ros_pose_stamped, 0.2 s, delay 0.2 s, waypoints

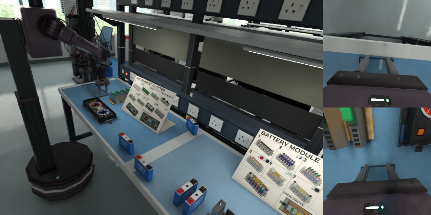R 437 23 50, 0 0 -100, -100 -2 0, 50. L 429 382 49, 0 0 -100, 100 2 0, 48. Base. Camera -199 -1408 764, 61 63 -48, 75 -65 9
right_pose: {position: {x: 0.4369, y: 0.0234, z: 0.0501}, orientation: {x: 0.714, y: -0.700, z: -0.001, w: 0.001}}
right_gripper: {position: 0.0501}
left_pose: {position: {x: 0.4295, y: 0.3819, z: 0.0489}, orientation: {x: 0.701, y: 0.713, z: 0.000, w: 0.002}}
left_gripper: {position: 0.0479}
base: {forward: 0.0000, left: 0.0000, turn_left: 0.000}

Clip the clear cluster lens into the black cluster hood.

right_pose: {position: {x: 0.4360, y: 0.0232, z: 0.0343}, orientation: {x: 0.714, y: -0.700, z: -0.001, w: 0.001}}
left_pose: {position: {x: 0.4280, y: 0.3824, z: 0.0328}, orientation: {x: 0.704, y: 0.710, z: -0.001, w: -0.001}}
base: {forward: -0.0003, left: -0.0002, turn_left: 0.000}
